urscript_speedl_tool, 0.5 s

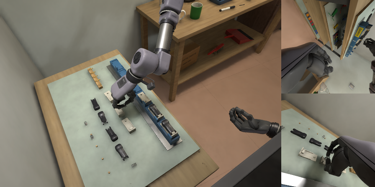R -100 614 425, -1 100 0, -93 -1 -37, 0, tips 15 35 108, 22 56 109, 5 45 63, -12 43 56, -28 40 51. L 370 666 412, -60 -40 69, 51 -86 -6, 10, tips 15 -34 124, 22 -59 125, 5 -59 125, -12 -60 122, -31 -61 110. Base. Camera 707, -4 78 62, 100 5 0

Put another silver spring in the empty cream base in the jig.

speedl(in_tool([-0.098, -0.163, 0.017, 0.00, 0.00, 0.00]), a=5) # right
rq_move(255) # right
set_thumb([0.000, 0.000, 0.000]) # right
set_index([0.000, 0.000, 0.000]) # right
set_middle([0.000, 0.000, 0.000]) # right
set_ring([0.000, 0.000, 0.000]) # right
set_little([0.000, 0.000, 0.000]) # right
speedl(in_tool([0.000, 0.000, 0.000, 0.00, 0.00, 0.00]), a=5) # left
rq_move(230) # left
set_thumb([0.000, 0.000, 0.000]) # left
set_index([0.000, 0.000, 0.000]) # left
set_middle([0.000, 0.000, 0.000]) # left
set_ring([0.000, 0.000, 0.000]) # left
set_little([0.000, 0.000, 0.000]) # left
set_base([0.000, 0.000, 0.000])
